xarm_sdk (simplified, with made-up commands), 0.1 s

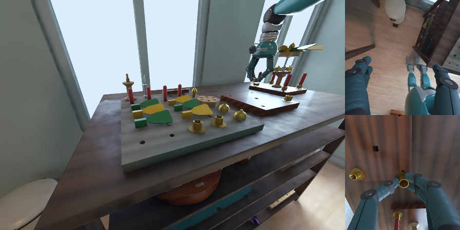R 410 -703 96, 0 0 -100, 97 -23 0, 11, tips 0 -15 145, 12 12 147, -12 14 147. L 473 243 299, 0 0 -100, 0 -100 0, 126, tips 0 75 145, 12 -74 147, -12 -74 147. Base. Head -35 25. Camera 175 -53 169, 74 -52 -42, -57 -82 0
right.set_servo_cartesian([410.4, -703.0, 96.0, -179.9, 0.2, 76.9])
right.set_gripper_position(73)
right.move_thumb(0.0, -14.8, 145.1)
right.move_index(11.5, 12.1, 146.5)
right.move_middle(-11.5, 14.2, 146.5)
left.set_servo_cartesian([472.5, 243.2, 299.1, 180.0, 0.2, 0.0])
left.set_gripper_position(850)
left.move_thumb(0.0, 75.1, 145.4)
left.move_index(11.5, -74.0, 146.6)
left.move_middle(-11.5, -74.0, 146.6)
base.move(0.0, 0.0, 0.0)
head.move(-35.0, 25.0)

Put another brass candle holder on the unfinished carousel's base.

right.set_servo_cartesian([410.0, -702.7, 92.7, -180.4, 0.4, 76.9])
right.set_gripper_position(0)
right.move_thumb(0.0, -2.4, 140.2)
right.move_index(11.5, 2.0, 142.7)
right.move_middle(-11.5, 4.7, 143.1)
left.set_servo_cartesian([472.4, 243.2, 299.1, 180.0, 0.2, 0.0])
base.move(-0.1, -0.1, 0.0)
head.move(-34.9, 25.0)
